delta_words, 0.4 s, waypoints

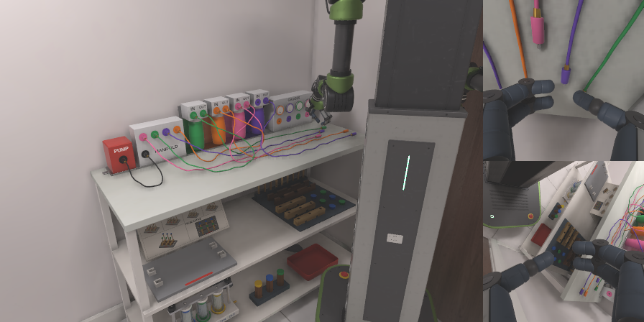R 675 441 1224, -64 77 6, -76 -64 12, 22, tips 0 -20 129, 12 19 131, -12 19 130. L 390 539 1676, 25 96 11, -54 4 84, 22, tips 0 20 130, 12 -19 131, -12 -19 131. Base. Camera 591, -1 40 92, 100 4 0

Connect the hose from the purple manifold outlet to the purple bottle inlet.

R right 0 close 1t500500500i500500500m500501500 L right 1 down 50 away 2 tipaway 0 close 1t500500501i500500499m500500499 B500500500
